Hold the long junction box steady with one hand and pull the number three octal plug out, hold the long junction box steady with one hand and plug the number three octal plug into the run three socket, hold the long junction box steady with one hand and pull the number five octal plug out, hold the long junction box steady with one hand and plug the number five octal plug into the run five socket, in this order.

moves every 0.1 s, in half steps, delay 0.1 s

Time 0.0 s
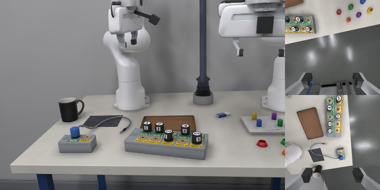C517 R487524470501600500466500406080e504452587 L569529411497600498594503466080e637452509

hold
R499506496502496500500 L493502505500494500500
R501514490504490497500 L484506514500484502500
R500526486507484495500 L471514526500472502500
R499534480511476492500 L462518535500460502500
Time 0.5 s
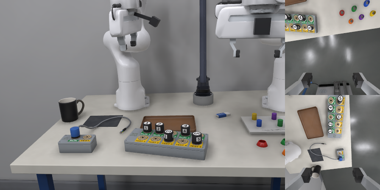C517 R487526468502600502471502404080e503451585 L567530413496600498597504475080e637452509

R499544478513472490500 L455526542501452504500
R501552478515468488500 L450530545501446504500
R503556477514466486500 L448536547503444504500
R503558479514466484500 L446538550503444506496
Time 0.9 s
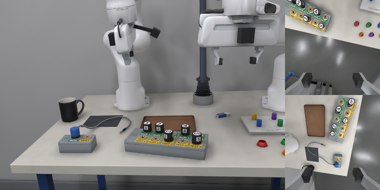C517 R487537464508599514495514401080e493448573 L556536422494600497599506513080e635452511

R504556481512468484500 L448540547503442506500
R504558483512468484500 L448542545503444506488
R504558483512468482500 L451548541503444506500
R506558485511468480500 L451550541503442506491
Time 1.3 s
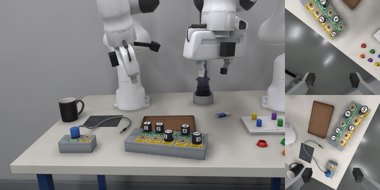C517 R488549460515595526522523405080e481448557 L545546433492600496583509555068e632453511

R506558487509468479500 L451550541505444505500
R509558489509470479500 L453552539505444505491
R509558491509470479500 L454554534505442505500
R511558492509470477500 L454556534505444507496
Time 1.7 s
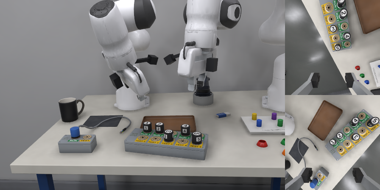C517 R489562457522590539549524416080e471453542 L534557441490599495550509586050e626456509

R511560492509470477500 L456558530505444507500
R511560494507472475500 L455562528505444505500
R514558496506472473500e457548447 L457564524505444505500
R516556498506474473500 L458566520505444507500
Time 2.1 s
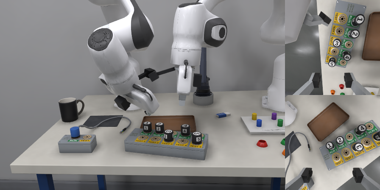C517 R492575455528582550571517431080e462462528 L524570448488599494508507599046e617461506

R516554500507476475500 L463562513505448507500
R516548502505480477500 L467558510505454507500
R514538502504484481500 L474548503505462505500
R512528500502488486500 L482536500503472504500
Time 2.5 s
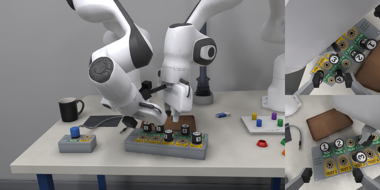C517 R495586455533574559584505446080e454474518 L516583450485599493469502595046e607468504

R508518501501492490500 L490522499501482504500
R504508501499496494500 L494512501500490502500
R502502500500498498500 L498506498
R502502500
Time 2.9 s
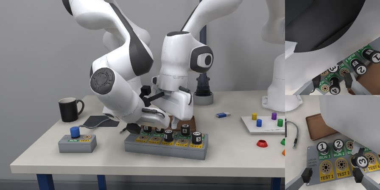C517 R497589456535571561587500451080e453478515 L514588450485599492457500590046e603472504

hold
R500500500
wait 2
R500514500500502500500 L500512500e492506503
R500528500 L500524500502500502500e488512498
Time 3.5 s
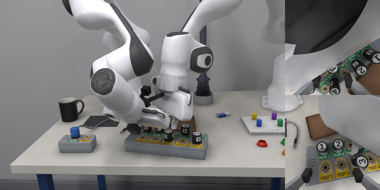C517 R497590456535571562587500451080e453478514 L514588450485599492457500590046e603472504

R500538502 L500534500
R500536500 L500534498
R498528500 L500532502
R500518498 L500524500
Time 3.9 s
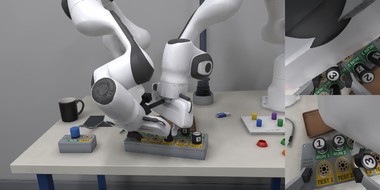C517 R497597456535571562587500450080e452482512 L514594450484599493457499590046e600475503

R500510500 L500514498
R500506502 L500508500500500500460
R500504500 L500502500498500500460
R500504500 L500502500500500500460
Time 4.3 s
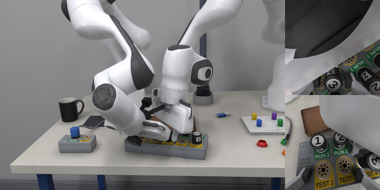C517 R497600456535571561587500450080e452484511 L514598450484598493457499590046e599477502

R500504500 L500500500500500500465
R500504500
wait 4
R501510504502500502500 L500496500
R499512506503500504500 L498492498
R499516508503500506500 L496486499
R499518508 L496480497498500502500
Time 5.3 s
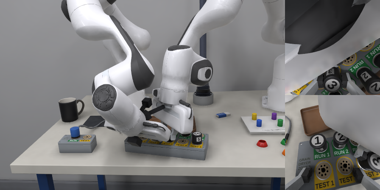C517 R497600456535571561587500450080e452484510 L514598450484599493457500590031e599478502

R499518508505500505500 L496476497
L494472497
L494470497
L496470497
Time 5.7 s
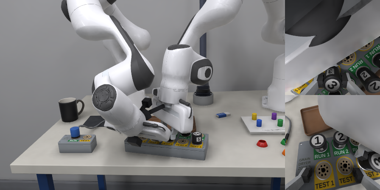C517 R497600456535571561587500450080e452484510 L514597450484598493457500590031e599477502

L498468498
L500478500500500500500
L507500505
hold
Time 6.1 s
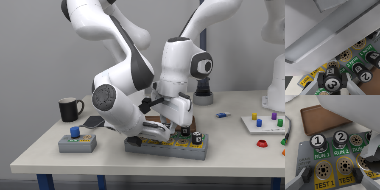C517 R497600456535571561587500450080e452484510 L514592450483598492457500590031e601475503

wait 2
L500502500
R499514508 L500500500500502500500
R501500506503500504500 L503490506500514500500
R498486502500504500500 L506480511500528502500
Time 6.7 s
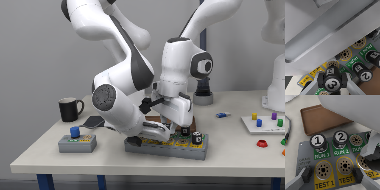C517 R497600456535571561587500450080e452484510 L514592450484598493458500591031e601474503

R495484507500520500500e485480520 L506476515500542502500
R488490516500536502500e476474531 L506484517500550500500
R485500522502544500500 L504490518502554500500
R487500522500546500500 L506498517502554502500
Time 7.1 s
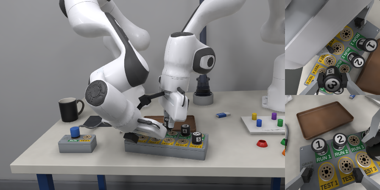C517 R496598458544571556579500438080e449480515 L515588453481598497487500599031e606471501

R485500522500546500500 L506500517502554502500
R487498520500542500500 L507500519500554502500
R489504512500526500500 L508500517500554502500
R497508504 L508500515502552502500
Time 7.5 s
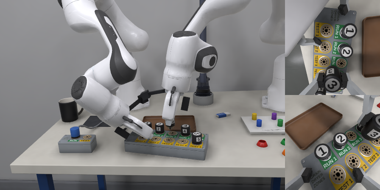C517 R493598462560571538554500416080e445474522 L516588457481598506529500596031e610470497

R500510500 L506504515502552500500
R500508500 L506508515502554500500
R500504500500500500500 L506510513502554500500
R502502500 L506510511502552502500
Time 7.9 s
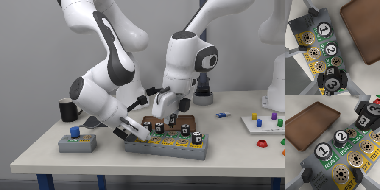C517 R492600463561571536550500414080e445474523 L518589461485598513566500575031e612471493

R502504502 L504510512502544502500
R500504502 L505510507502534500500
L503508506502522500500
R500506502 L500504502500512500500
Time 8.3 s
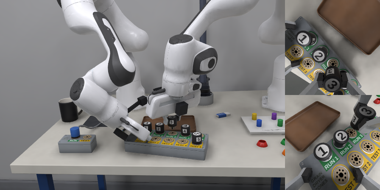C517 R492600463561571536550500414080e445474522 L519591463490598519587499548031e613473490

L500508502500506500500
L500512502
L500510500
L500506500
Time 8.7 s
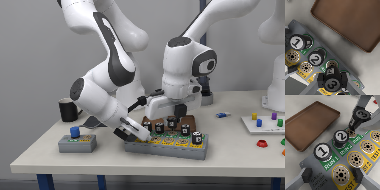C517 R492600463561571536550500414080e445474522 L519593463491598520590499543031e613475489

hold
hold
hold
L500502500
L498504500498500500500
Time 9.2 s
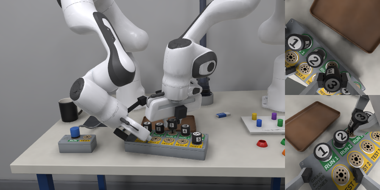C517 R492600463561571536550500414080e445474522 L519594464491598520590499543031e612475488

L498506500
L500506500
L502508500
L500508500
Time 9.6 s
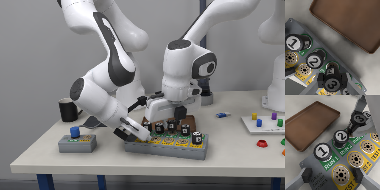C517 R492600463561571536550500414080e445474522 L519595463491598519590500543031e612475488

L500510500
L500510500
L502508500
hold
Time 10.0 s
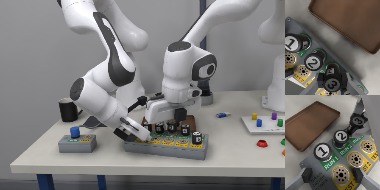C517 R492600463561571536550500414080e445474522 L519596463491598519590500543031e611476488

hold
L502514500
L502522502500500498500
L504526501
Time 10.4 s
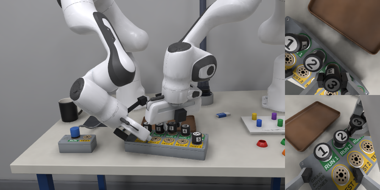C517 R492600463561571536550500414080e445474522 L519597463491598519590500543031e611477488

L506528503502500498500
L507530505
L507532505e488512498
hold
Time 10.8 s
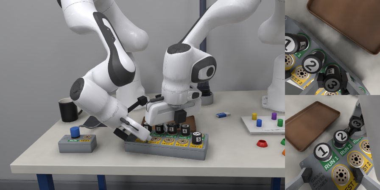C517 R492600463561571536550500414080e445474522 L519598463491598519591500542031e611477487

hold
L504516503
L502506502500500498500
L500502500
L500498498500500500500
L500496498
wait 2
L500496498500500500510
L500496498500500500508
hold
